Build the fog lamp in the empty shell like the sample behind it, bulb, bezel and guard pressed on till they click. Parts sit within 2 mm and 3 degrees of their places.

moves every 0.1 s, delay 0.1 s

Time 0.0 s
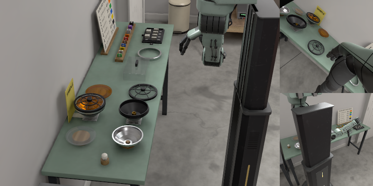C534 R575795799500600500400500502115t519487648i527625649m505626650r484626645e586760723

hold
B500500502
B500500506
B500500511
B500500517
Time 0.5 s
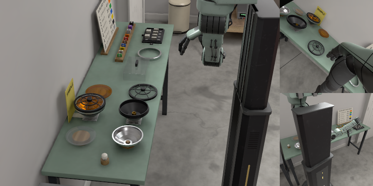C534 R573795799500600500400500501115t519487648i527625649m505626650r484626645e586760723

B500500523
R499500500 B500500529
B500500534
B500500538
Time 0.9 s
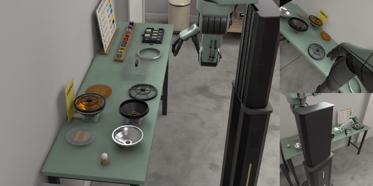C534 R562795797500600500400500494115t519487648i527625649m505626650r484626645e582760722

B500500543
B500500547
R499499499 B500500551
B500500555
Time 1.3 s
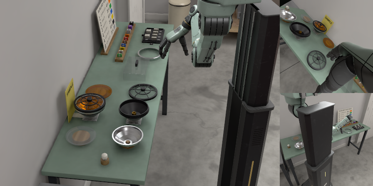C534 R544795792500600500402500480115t519487648i527625649m505626650r484626645e573760720

B500500559
B500500561
B500500564
B500500566
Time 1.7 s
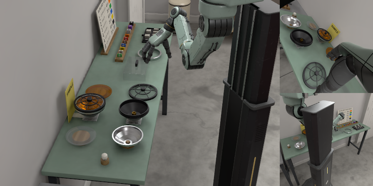C534 R520795781500600500407500463115t519487648i527625649m505626650r484626645e562760716

B500500568
B500500568
B500500569
B500500569
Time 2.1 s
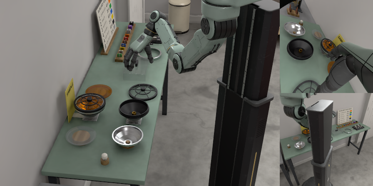C534 R496795763500600500417500444115t519487648i527625649m505626650r484626645e551760709

B500500569
B500500568
B500500567
B500500565
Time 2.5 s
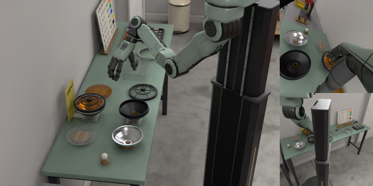C534 R476795741500600500431500428115t519487648i527625649m505626650r484626645e541760699

B500500563
B500500561
B500500558
B500500554
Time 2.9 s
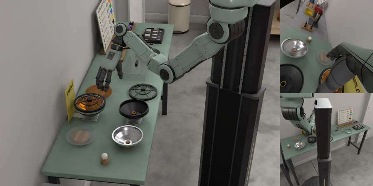C534 R462795717500600500446500416115t519487648i527625649m505626650r484626645e533760689

B500500550
B500500546
B500500542
B500500537
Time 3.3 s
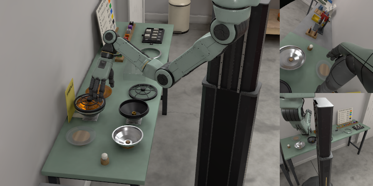C534 R454795697500600500459500409115t519487648i527625649m505626650r484626645e529760679

B500500532
R501500501 B500500527
B500500522
B500500516
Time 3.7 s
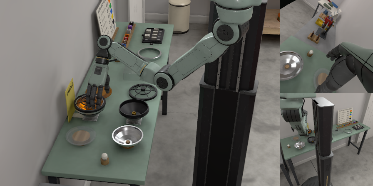C534 R451795684500600500468500405115t519487648i527625649m505626650r484626645e527760673

R500500501 B500500510
hold
hold
hold
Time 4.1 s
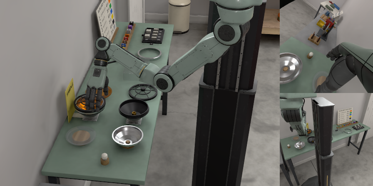C534 R451795681500600500470500405115t519487648i527625649m505626650r484626645e527760671

hold
R500500499
R500500498 B499500500
R500500498 B498500501
R500500498 B497500500
